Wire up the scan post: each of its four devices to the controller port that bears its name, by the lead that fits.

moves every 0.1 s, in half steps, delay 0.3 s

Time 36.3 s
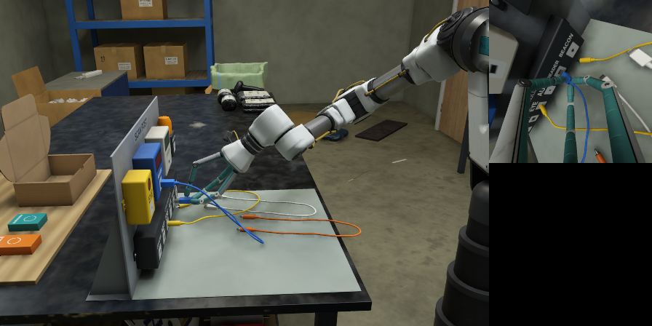C521 R464619501427569501569573504010t500482699i508504700m493505700e583573562

hold
hold
R494494499510500500500
R489492498516500501500
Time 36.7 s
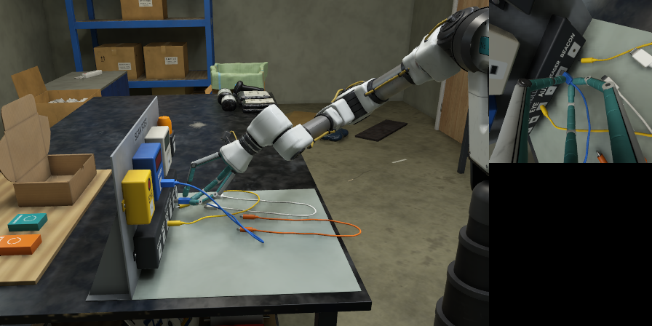C521 R463619501427569501569573504013t500482699i508507700m493507700e582573561

R486492498516500501500
R484492499
R486494501
hold
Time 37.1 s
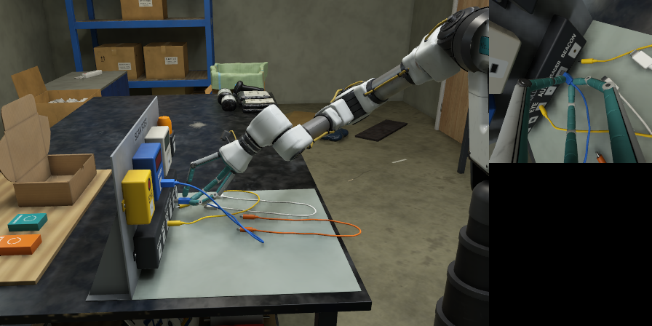C521 R463619501428569503569572507014t500482699i507509700m492508701e581573560

hold
hold
R501494504
R508492507
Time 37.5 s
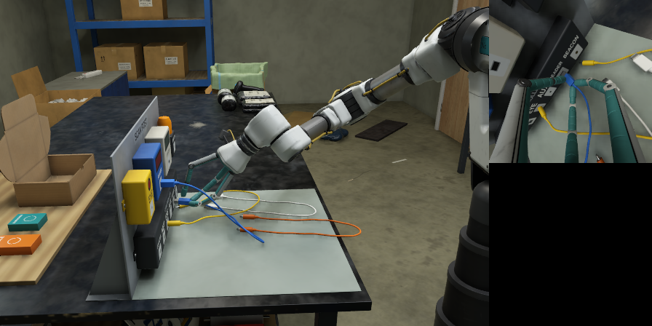C521 R462619501428569506569571510018t500482699i507512700m491512701e579573559

R508494507
hold
hold
hold
